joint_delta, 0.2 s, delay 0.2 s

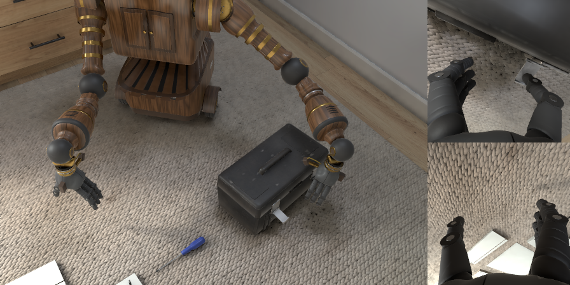R joints 42 -11 59 -9 -101 -84, 669 -126 177, 0 0 -100, 0 100 0, 126, tips 0 -75 145, 23 74 147, 0 74 147, -23 74 147. L joints 12 56 54 62 -87 -46, 419 683 122, -2 -15 -99, -96 28 -2, 88, tips 0 54 145, 23 -52 147, 0 -52 147, -23 -52 147. Torso joints 90. Camera 1433 487 1416, -66 -13 -74, -20 98 1

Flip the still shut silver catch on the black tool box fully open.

R499500502500499500500 L530513474493482457477t500481500i500510500m500510500r500510500
